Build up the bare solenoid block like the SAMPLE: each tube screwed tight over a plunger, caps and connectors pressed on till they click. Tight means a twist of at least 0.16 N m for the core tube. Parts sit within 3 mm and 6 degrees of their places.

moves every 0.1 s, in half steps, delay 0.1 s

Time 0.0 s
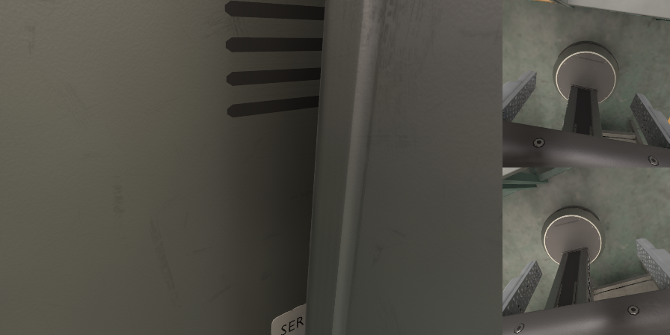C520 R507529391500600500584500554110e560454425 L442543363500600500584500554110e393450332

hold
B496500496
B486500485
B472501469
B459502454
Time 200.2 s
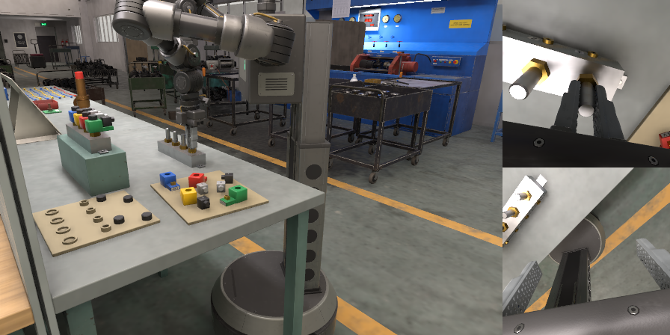C520 R438529620500600500488500599110e430454682 L449589546500600500559500419016e424487501

L500500500500624500500
L500500500500624500500
L500500500500624500500e500504500
L500500500500624500500
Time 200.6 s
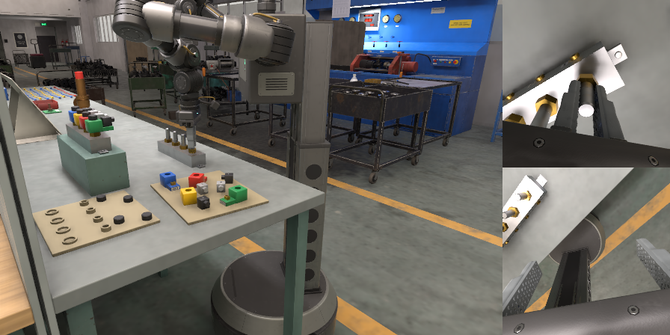C520 R438529620500600500488500599110e430454682 L449589546500600500469500405016e424489501

L500500500500624500500
L500500500500624500500
L500500500500624500500e499502498
L500500500500622500500
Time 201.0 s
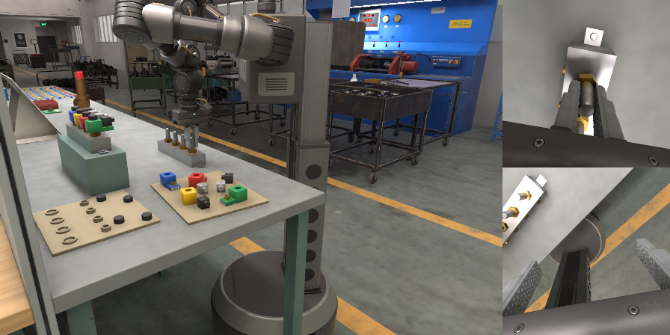C520 R438529620500600500488500599110e430454682 L449589546500600500409500459016e424490500

L500500500500624500500
L500500500500624500500
L500500500500624500500e499502498
L500500500500624500500
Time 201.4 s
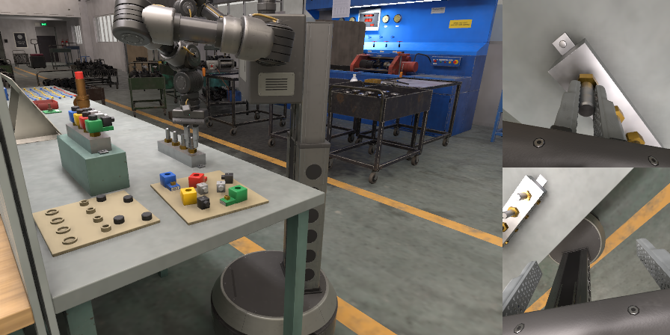C520 R438529620500600500488500599110e430454682 L449589546500600500408500540016e424491499

L500500500500624500500
L500500500500624500500
L500500500500624500500e499504498
L500500500500622500500
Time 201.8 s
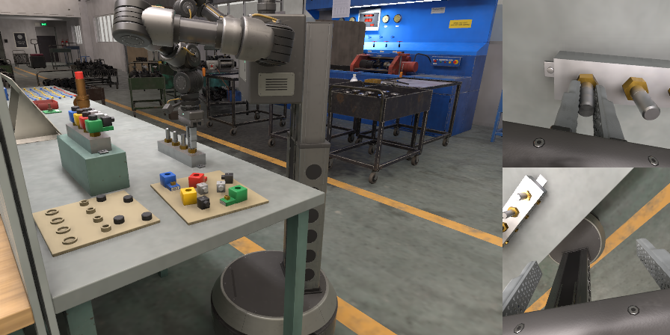C520 R438529620500600500488500599110e430454682 L449589546500600500459500591016e424492499

L500500500500616500500
L500500500500578500500
L500500500500536500500
hold
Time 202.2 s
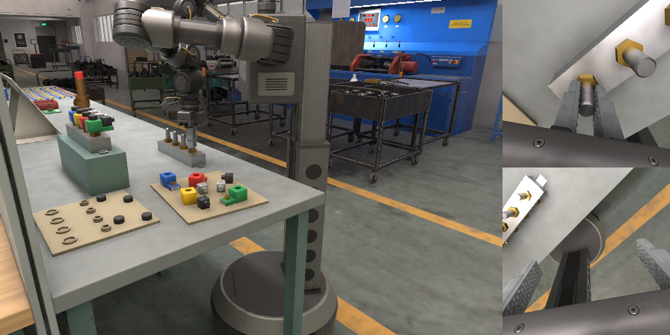C520 R438529620500600500488500599110e430454682 L449589546500600500530500596016e424493499

hold
hold
L500500500500452500510e500494500
L500500500500406500500
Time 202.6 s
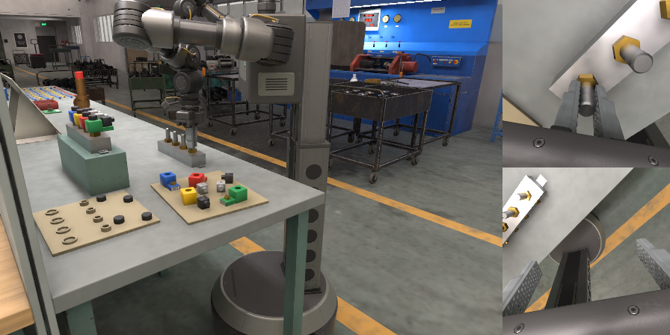C520 R438529620500600500488500599110e430454682 L449589546500600500532500595016e424493499

L500500500500380500500e501492502
L500500500500376500500
L500500500500376500500e500490506
L500500500500376500500
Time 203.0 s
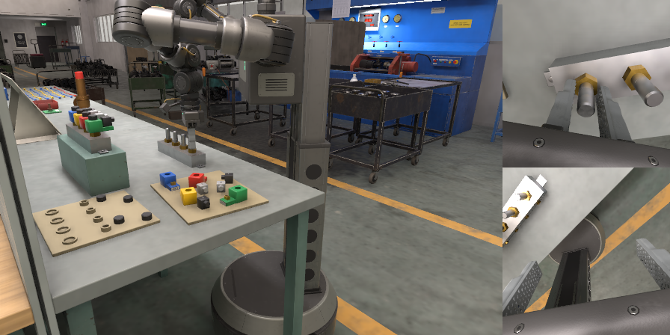C520 R438529620500600500488500599110e431454682 L449589546500600500464500593026e424492499

L500500500500378500500
L500500500500376500500
L500498500500376500500e501490504
L500498500501376502500
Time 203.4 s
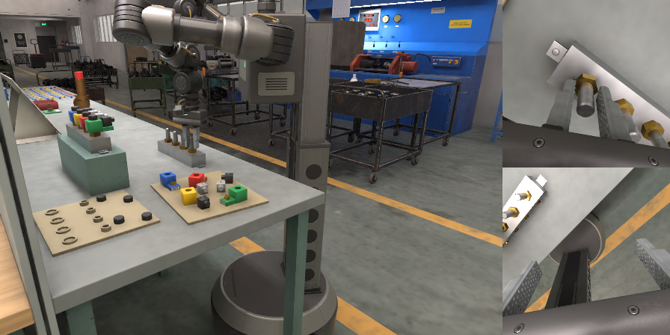C520 R438529620500600500488500599110e430454682 L449589546500600500403500526026e424491500

L502500499501378502500
L502500499500378500500
L500500500500376500500e500492506
L500500500500376500500
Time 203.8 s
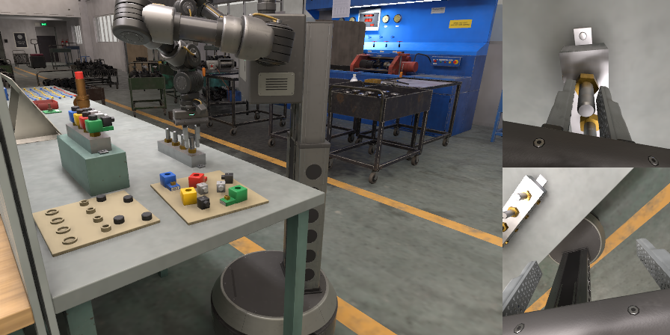C520 R438529620500600500488500599110e430454682 L449589546500600500411500455026e424490500

L500500500500376500500
L500500500500376500500e501492502
L500500500500376500500
L500500500500378500500
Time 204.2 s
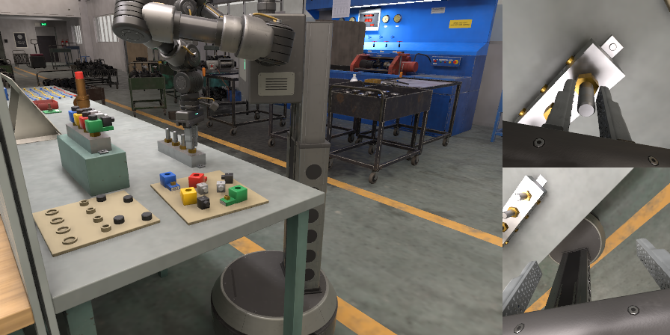C520 R438529620500600500488500599110e430454682 L449589546500600500474500403026e424489501

L500500500500376500500e501492504
L500500500500376500500
L500500500500376500500
L502498499500378500500
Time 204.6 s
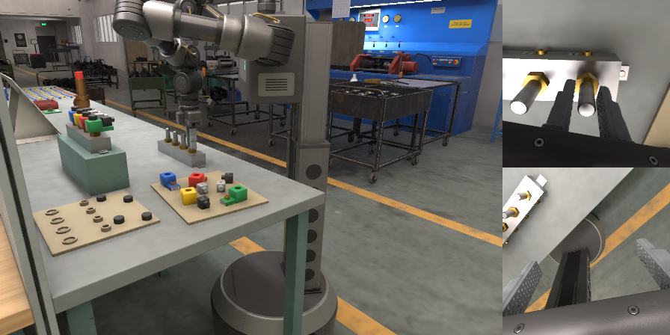C520 R438529620500600500488500599110e431454682 L449589546500600500563500422026e424487501

L500500500500378500500e500492506
L500500500500376500500
L500500500500376500500
L502500499500378500500
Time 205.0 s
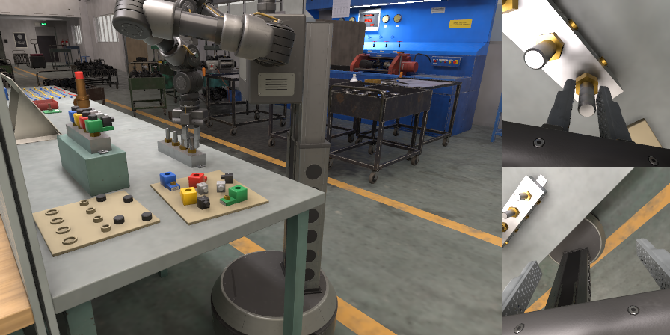C520 R438529620500600500488500599110e430454682 L449589546500600500600500495026e424486502

L500500500500378500500e501490502
L500500500500384500500
L500498500500424500500
L502498499500466500500
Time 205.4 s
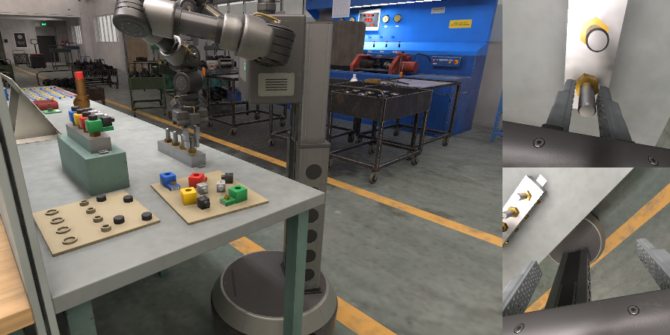C520 R438529620500600500488500599110e431454682 L449589546500600500574500567026e425485503

L500500500
L500500500500500500474
hold
hold
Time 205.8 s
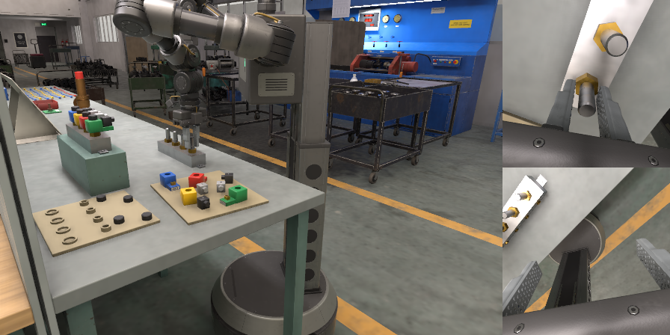C520 R438529620500600500488500599110e431454682 L449589546500600500569500572018e425485503

L500500500500500500500
hold
hold
L500500500500546500500
L500500500500592500500e499502496
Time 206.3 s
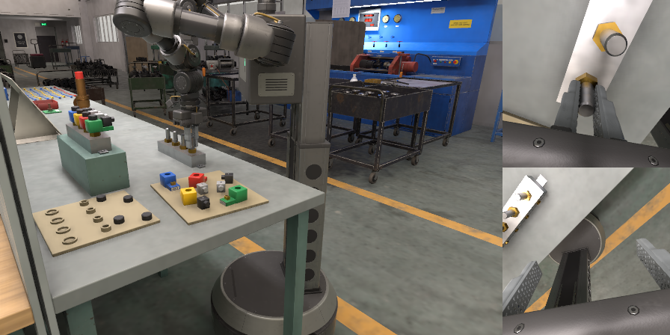C520 R438529620500600500488500599110e431454682 L449589546500600500569500572016e425485503

L500500500500618500500
L500500500500620500500
L500500500500620500500
L500500500500622500500e500502500
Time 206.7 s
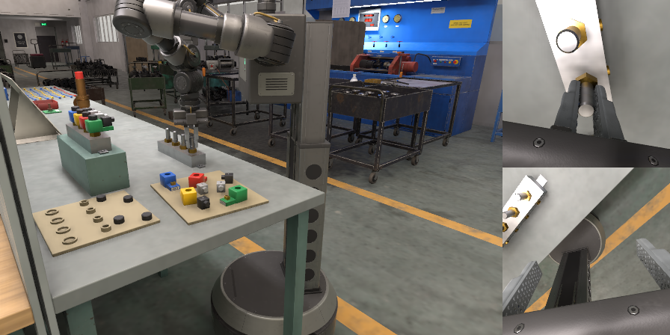C520 R438529620500600500488500599110e430454682 L449589546500600500600500502016e424486502

L500500500500622500500
L500500500500622500500
L500500500500620500500
L500500500500622500500e500504500
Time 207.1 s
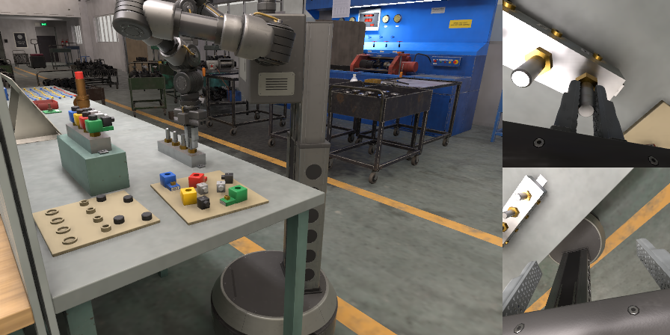C520 R438529620500600500488500599110e430454682 L449589546500600500576500435016e424487502

L500500500500620500500
L500500500500622500500
L500500500500622500500
L500500500500622500500e500504500
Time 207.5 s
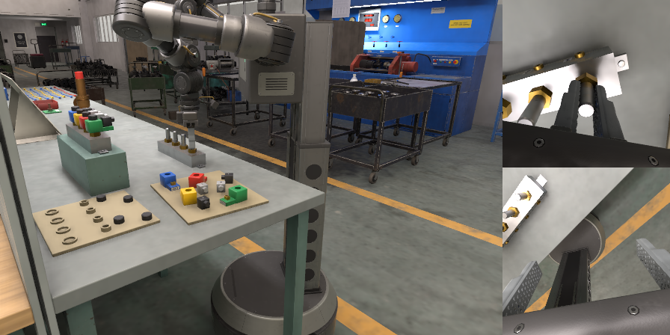C520 R438529620500600500488500599110e430454682 L449589546500600500505500400016e424488501

L500500500500622500500
L500500500500620500500
L500500500500622500500
L500500500500622500500e500502500
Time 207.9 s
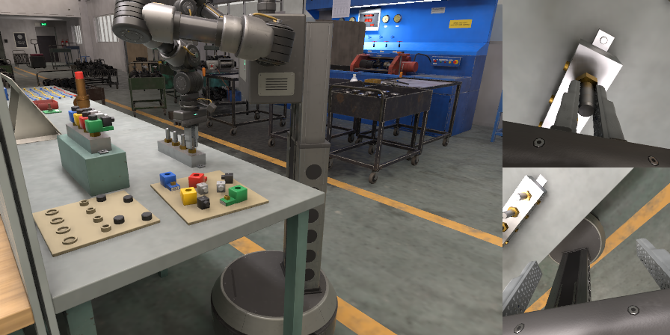C520 R438529620500600500488500599110e430454682 L449589546500600500430500428016e424489500

L500500500500622500500
L500500500500620500500
L500500500500620500500
L500500500500620500500e499504498
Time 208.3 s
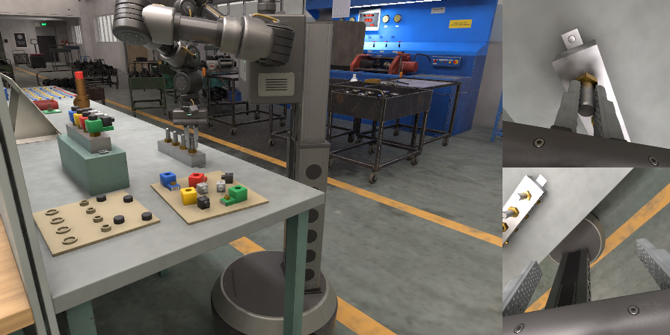C520 R438529620500600500488500599110e431454682 L449589546500600500400500503016e424491500

L500500500500622500500
L500500500500622500500
L500500500500620500500e499504498
L500500500500620500500
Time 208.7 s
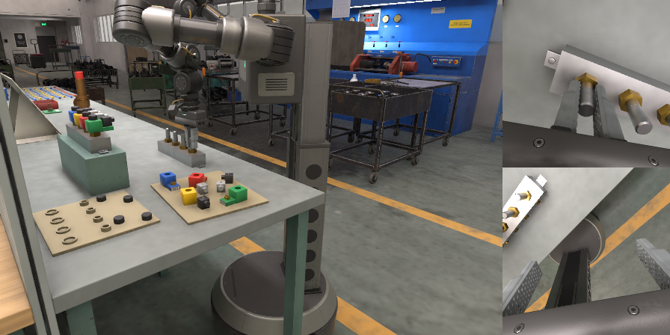C520 R438529620500600500488500599110e431454682 L449589546500600500434500575016e424492499

L500500500500620500500
L500500500500616500500e500504500
L500500500500588500500
L500500500500556500500
